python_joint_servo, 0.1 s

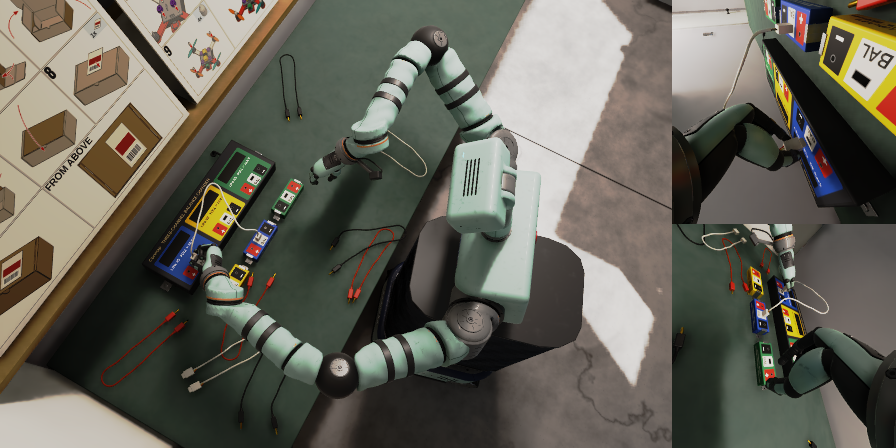R joints 131 65 -86 118 -117 77 -147, 519 -61 143, 5 -7 -100, 86 50 0, 13, tips 12 21 105, 13 57 105, 5 36 62. L joints 104 61 -86 65 -45 35 62, 773 191 76, 77 -7 -64, 4 100 -6, 7, tips 13 -26 104, 13 -52 106, 6 -38 53. Torso joints 119. Base. Camera 441 530 1333, 2 -38 -93, -97 -23 8
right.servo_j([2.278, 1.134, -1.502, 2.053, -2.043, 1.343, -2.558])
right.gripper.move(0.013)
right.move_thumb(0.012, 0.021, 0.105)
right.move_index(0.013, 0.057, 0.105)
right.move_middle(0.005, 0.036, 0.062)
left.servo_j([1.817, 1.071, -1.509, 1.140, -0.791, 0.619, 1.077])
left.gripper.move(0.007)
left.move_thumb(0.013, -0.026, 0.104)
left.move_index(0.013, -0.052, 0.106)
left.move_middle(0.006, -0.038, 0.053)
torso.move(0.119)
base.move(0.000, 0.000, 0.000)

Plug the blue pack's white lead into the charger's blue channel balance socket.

right.move_thumb(0.012, 0.021, 0.104)
right.move_index(0.012, 0.057, 0.105)
left.servo_j([1.792, 1.069, -1.488, 1.139, -0.776, 0.610, 1.057])
left.gripper.move(0.000)
left.move_thumb(0.013, -0.032, 0.103)
left.move_index(0.014, -0.045, 0.104)
left.move_middle(0.006, -0.037, 0.055)
